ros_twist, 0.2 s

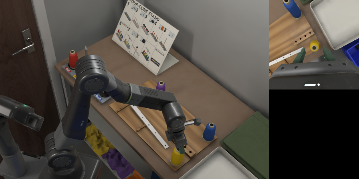R 252 -452 152, 11 -17 -98, -86 -51 -1, 62. Base. Camera -595 -490 1469, 63 18 -76, 28 -96 1

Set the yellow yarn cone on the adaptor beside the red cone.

twist: {linear: {x: -0.001, y: 0.001, z: -0.073}, angular: {x: 0.00, y: 0.00, z: 0.00}}
gripper: {position: 0.062}
cmd_vel: {linear: {x: 0.000, y: 0.000}, angular: {z: 0.00}}
